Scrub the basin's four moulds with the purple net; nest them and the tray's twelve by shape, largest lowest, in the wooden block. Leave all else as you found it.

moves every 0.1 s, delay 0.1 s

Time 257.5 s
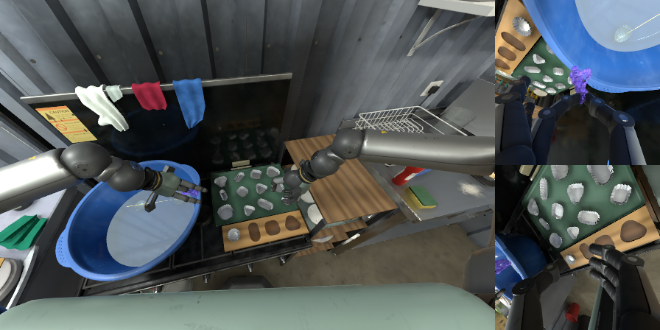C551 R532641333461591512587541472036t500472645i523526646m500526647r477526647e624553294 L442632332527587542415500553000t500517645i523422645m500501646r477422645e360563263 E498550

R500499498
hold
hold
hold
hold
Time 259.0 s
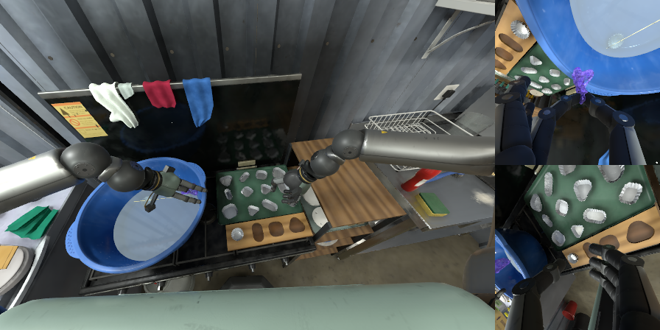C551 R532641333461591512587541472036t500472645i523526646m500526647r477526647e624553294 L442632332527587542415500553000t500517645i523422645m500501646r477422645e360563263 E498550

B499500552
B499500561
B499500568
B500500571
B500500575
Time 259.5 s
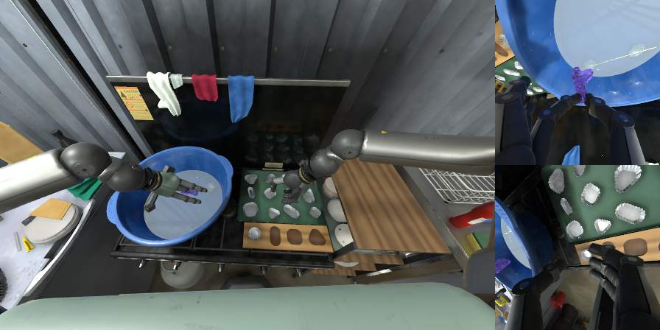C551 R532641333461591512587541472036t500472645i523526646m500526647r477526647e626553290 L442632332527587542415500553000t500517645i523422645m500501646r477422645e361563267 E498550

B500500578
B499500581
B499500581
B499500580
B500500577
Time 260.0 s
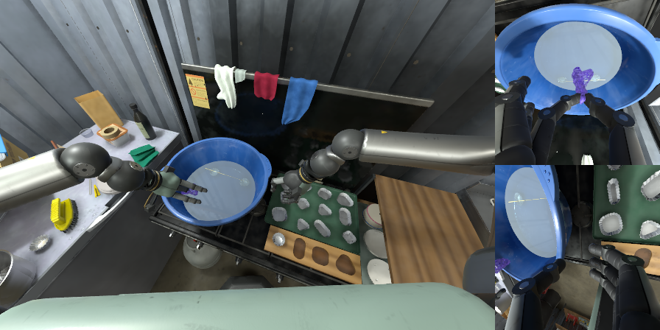C551 R532641332461591512587541472036t500472645i523526646m500526647r477526647e626552290 L442632332527587542415500553000t500517645i523422645m500501646r477422645e362563267 E498550

B500500574
B500500569
B499500564
B499500556
B500500548
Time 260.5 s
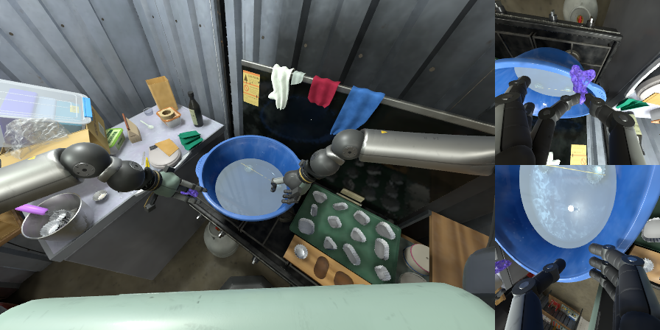C551 R532641332461591512587541472036t500472645i523526646m500526647r477526647e626552291 L442632332527587542415500553000t500517645i523422645m500501646r477422645e361563266 E498550

B500500541
B500500533
B500500522
B500500512
hold
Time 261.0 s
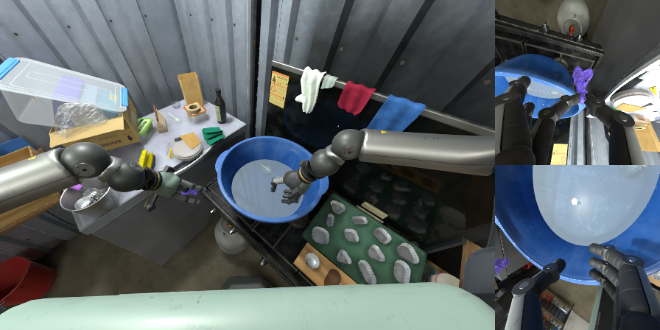C551 R532641333461591512587540472036t500472645i523526646m500526647r477526647e624552294 L442632332527587542415500553000t500517645i523422645m500501646r477422645e361563263 E498550

hold
hold
hold
hold
hold
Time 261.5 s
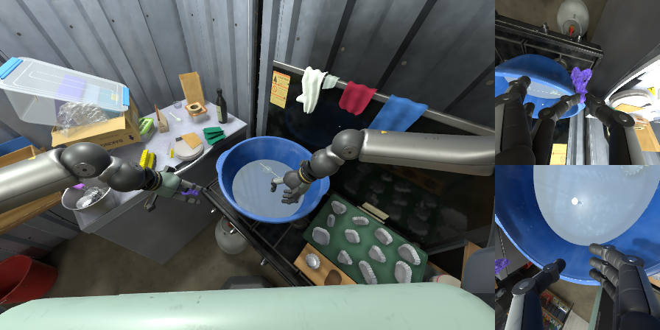C551 R532641333461591512587541472036t500472645i523526646m500526647r477526647e624553294 L442632332527587542415500553000t500517645i523422645m500501646r477422645e360563263 E498550

hold
R499500509500513500500
R497501520500526500500
R496501529500536500500
R495502534501542499500
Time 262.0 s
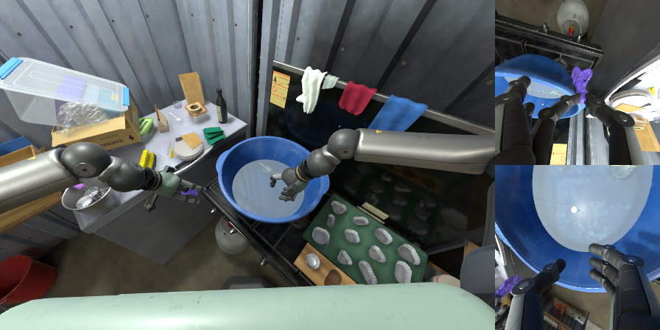C551 R531642341467591524573541445036t500472645i523526646m500526647r477526647e620554298 L442632333527587542415500553000t500517645i523422645m500501646r477422645e360563263 E498550

R495502536501544499500e468500530
R494502535501544500500e461497532
R495502535501544500500
R495504534500545499500
R495508532500545499500e440504529
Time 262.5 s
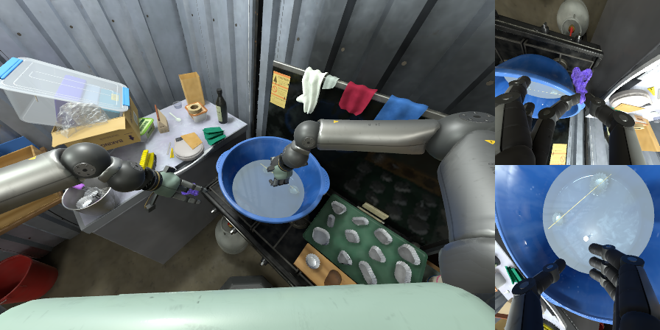C551 R529643359492591540516541410036t500472645i523526646m500526647r477526647e605554310 L442632332527587542415500553000t500517645i523422645m500501646r477422645e360563263 E498550

R495511531501542500500e442504523
R496519531501528500500e456509515
R497528529501511500500
R499537526501503500500
R499543524
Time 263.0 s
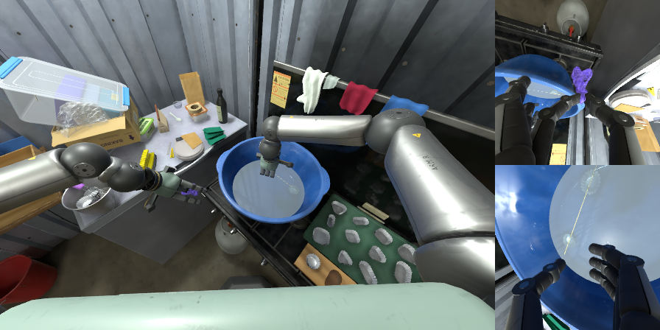C551 R527657377513591538470540414036t500472645i523526646m500526647r477526647e578561320 L442632332527587542415500553000t500517645i523422645m500501646r477422645e361563263 E498550

R499545522
R498544520
R499536515
R500526511
R501512506
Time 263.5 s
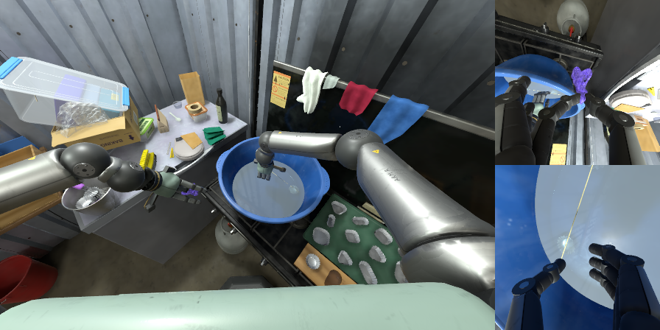C551 R526676386514591538470540414036t500472645i523526646m500526647r477526647e568572320 L442632332527587542415500553000t500517645i523422645m500501646r477422645e361563262 E498550

hold
R501499499
hold
hold
R501503500t500503500i500497500m500496500r500496500
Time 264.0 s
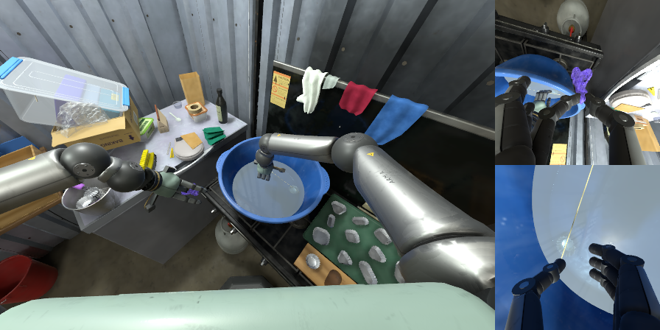C551 R525678388513591539470541414036t500472645i523526646m500526647r477526647e567574320 L442632332527587542415500553000t500517645i523422645m500501646r477422645e361563263 E498550

R501507502t500505500i500496500m500495500r500495500
R502508503i500496500m500495500r500495500
R502508503t500505500i500496500m500495500r500495500
R501508503t500505500i500496500m500495500r500495500
R501508503i500496500
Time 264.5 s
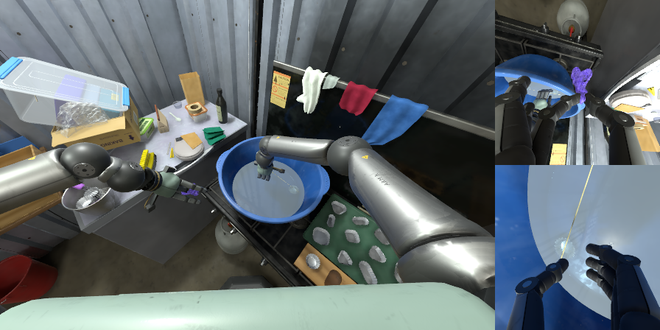C551 R526683389513591538470541414025t500478645i523521646m500520647r477520647e564577319 L442632332527587542415500553000t500517645i523422645m500501646r477422645e361563263 E498550

R502508503t500501500i500500501m500499500r500499500
R502508503t500505498i500498499m500497499r500497499
R502511504t500501500i500498500m500499500r500499500
R503514505t500503499m500498499r500498499
R503516507t500506498i500497499m500497499r500497499
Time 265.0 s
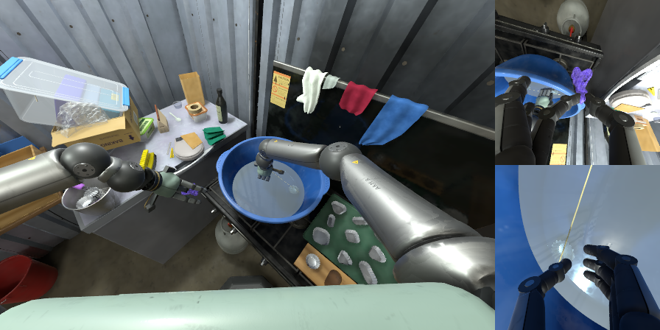C551 R526689393513591538470540414017t500482644i523518646m500516646r477516646e559582318 L442632332527587542415500553000t500517645i523422645m500501646r477422645e361563263 E498550

R503518507t500500501i500499500m500501500r500501500
R503516506t500498501r500502501
R503514505m500502501
R503511504
R502509502
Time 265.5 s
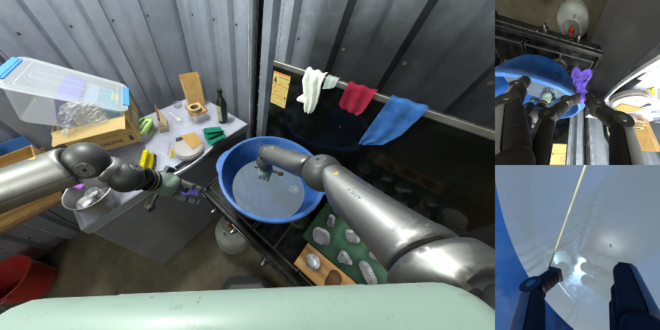C551 R528698396513592538470540413017t500482644i523517646m500517646r477517647e548590313 L442632332527587542415500553000t500517645i523422645m500501646r477422645e361563263 E498550

R502505500
hold
hold
Ri500501501
Rm500502501r500502501
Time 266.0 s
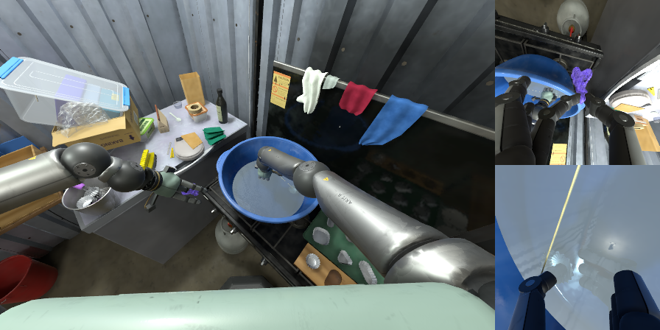C551 R528699397513592538470540414016t500482645i523516646m500516646r477516646e544592312 L442632332527587542415500553000t500517645i523422645m500501646r477422645e361563263 E498550

Ri500502501
hold
hold
Rm500503501r500503501
Ri500503501
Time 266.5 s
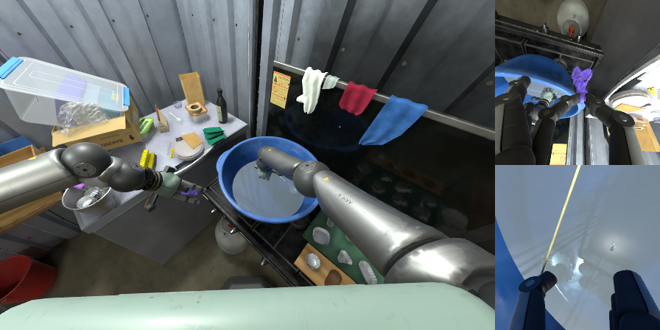C551 R528699397513591538470540414017t500482645i523516646m500516646r477516646e544592312 L442632332527587542415500553000t500517645i523422645m500501646r477422645e361563263 E498550

R502500498
R502499497i500502501m500502501r500502501
Rt500503500i500497500m500497500r500497500
Rt500504500i500495500m500495500r500495500
Ri500495500m500495500r500495500
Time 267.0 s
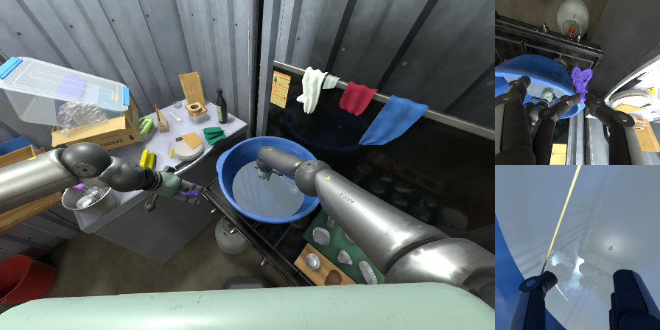C551 R528699397513592538470540414013t500483645i523514647m500514647r477514647e545591312 L442632332527587542415500553000t500517645i523422645m500501646r477422645e361563263 E498550

Rt500504500i500495500m500495500r500495500
Rt500504500i500495500m500495500r500495500
R501498498t500504500i500495500m500495500r500495500
Rt500504500i500495500m500495500r500495500
Rt500504500i500495500m500495500r500495500
